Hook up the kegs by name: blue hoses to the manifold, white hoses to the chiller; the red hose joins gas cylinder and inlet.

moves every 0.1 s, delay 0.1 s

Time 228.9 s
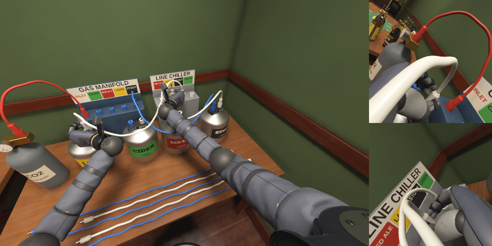C542 R483601424458523588590497544011t515536624i518561625m507561625r490543556l478542551e534604315 L391604360455517588589508544010t517465623i524439625m506440625r490457556l478459551e409619258

hold
L501509505
Rt501543474i494478490
hold
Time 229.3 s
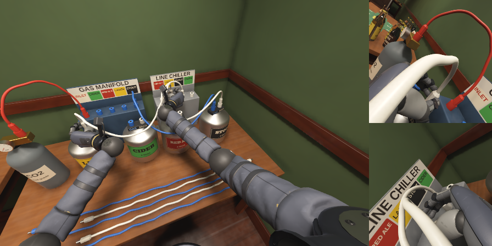C542 R483602424458523588590497544010t518536624i528560625m510561625r490543556l478542551e534604314 L391604360455517588589508544010t517464623i523439626m506440625r490457556l478459551e409619258

Rm495477487
Rt506529480i494490495m497482490 Lt505457474i496527488m499525486
R501498502499500504500t500489506i498507505m499501503r500497510l500497508 L502506503497501501500t505456472i496527487m499525485
R503497502498500507500t500491506i500506505m500500503 L502504503495501503500
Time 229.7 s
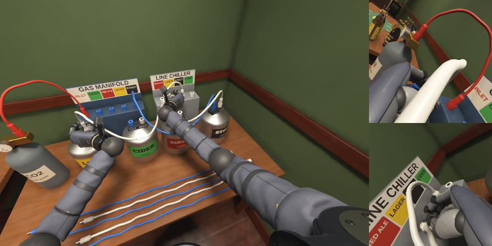C543 R483604424458525587590497544000t515551618i524547620m506555622r490543556l478542551e534604314 L391604360455517588589509544010t518464623i524438626m506440625r490457556l478459551e409619257

R502501503498500505500t501493505i501503503m501498502 L502507504496500503500
R499506503t502497503i500498501m500495500 L502510505498500501500
R498506502t501502501i500495500m500494500 L502511505
R499501502t501504500m500497499 L499501502500500500500
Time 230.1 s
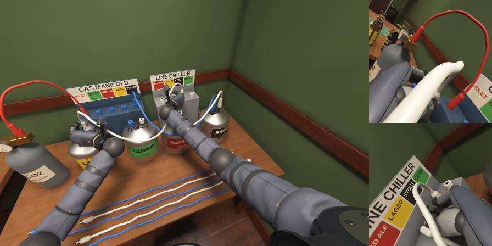C543 R483604424456524587590505544000t514544624i524553626m507554626r490540566l478539559e533604314 L391604360454518587589514544010t518464623i525438626m506440625r490457556l478459551e409619258

Rt502512495i498493497m499493496r500501498l501500499
Rt500500499i499499499m500498499 Lt505455471i494528487m499527485
Rt503520490i496490495m499488494
Rt507540475i493480490m498478487r500500497l500501498
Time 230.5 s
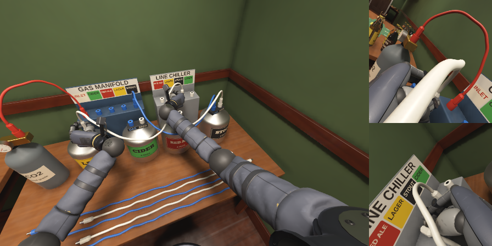C543 R484604424456524587590504544000t514544624i524550625m507552626r490541564l479539558e534604313 L391604359454518587588515544010t518464623i525439626m505441625r490457556l478459551e409619257

Rt507540474i494480489m497479486l501500497
Rt504527485i496487493m497486491r500500497l501501497
Rt503516492i497492497m499491495r500500497l501501498
Rt502510494i498495498m498494497l500500498
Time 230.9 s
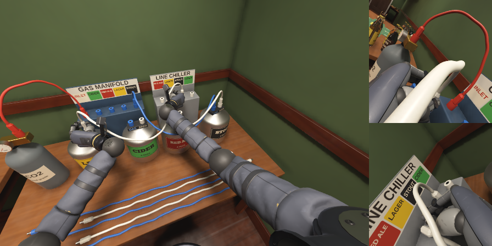C543 R484604424456524587590504544000t516548623i524549625m508551625r490541561l479540555e534604313 L391604360454518587589514544010t518464623i526439626m506441626r490457556l478459551e409619257

Rt501504497i499497499m497497499r500500497l500500498
Rt501501498i500499499m499498499l500500498
Rt501498499i501500500m500500501r500501497l500501498
Rr499501499 L501503502
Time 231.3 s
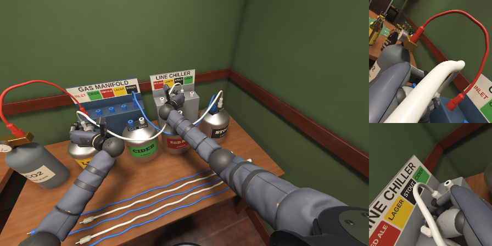C543 R484604424456524587590504544000t515546622i525550625m504551625r490541558l479540553e534604313 L391604360454518587589514544010t518464623i526439626m506441626r490457556l478459551e409619257

Rt501500500r499501500l500501501 L503504502501501502500
Ri499500500m500500499r500501502l500500502 L504507502
Rt501501500r500500502 L504510503500501501500
R500501501m500499499r500500502 L504512504
